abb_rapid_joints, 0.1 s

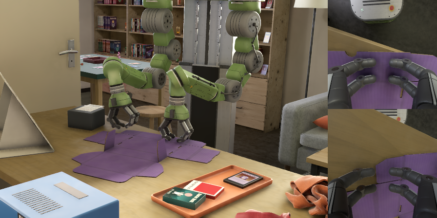R joints 10 -34 65 81 136 147 30, 399 -195 780, 2 24 -97, 7 97 24, 24, tips 18 -20 131, 18 20 131, -18 20 131, -18 -20 131. L joints -26 -17 52 78 121 146 53, 413 33 760, 1 0 -100, 8 100 0, 22, tips 19 19 130, 18 -19 130, -18 -19 130, -18 20 130. Torso joints 622. Base. Camera 1928 592 1283, -90 -36 -24, -38 92 2
T_ROB_R: MoveAbsJ [10.5,-34.4,65.4,80.7,135.8,147.0,30.1], vmax, fine, tool0;
T_ROB_R: g_MoveTo 24.1;
T_ROB_R: Set_thumb [18.3,-20.3,131.1];
T_ROB_R: Set_index [18.4,19.8,130.6];
T_ROB_R: Set_middle [-18.4,20.0,130.9];
T_ROB_R: Set_ring [-18.4,-19.8,130.5];
T_ROB_L: MoveAbsJ [-26.3,-17.4,51.6,77.9,121.1,146.2,53.1], vmax, fine, tool0;
T_ROB_L: g_MoveTo 22.5;
T_ROB_L: Set_thumb [18.8,19.1,130.3];
T_ROB_L: Set_index [18.4,-19.4,130.2];
T_ROB_L: Set_middle [-18.4,-19.5,130.3];
T_ROB_L: Set_ring [-18.4,19.9,130.4];
Set_torso [622.2];
Set_base [0.0,0.0,0.0];

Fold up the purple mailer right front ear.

T_ROB_R: MoveAbsJ [10.6,-33.9,61.4,82.1,138.2,143.5,32.3], vmax, fine, tool0;
T_ROB_R: g_MoveTo 24.4;
T_ROB_R: Set_thumb [18.2,-20.6,131.0];
T_ROB_R: Set_index [18.4,20.2,130.7];
T_ROB_R: Set_middle [-18.4,20.3,131.0];
T_ROB_R: Set_ring [-18.4,-19.9,130.4];
T_ROB_L: MoveAbsJ [-26.4,-17.5,51.2,77.0,123.0,143.9,54.9], vmax, fine, tool0;
T_ROB_L: g_MoveTo 27.6;
T_ROB_L: Set_thumb [18.9,21.0,132.2];
T_ROB_L: Set_index [18.4,-22.4,133.0];
T_ROB_L: Set_middle [-18.4,-22.4,132.2];
T_ROB_L: Set_ring [-18.4,19.9,131.6];
Set_torso [623.4];
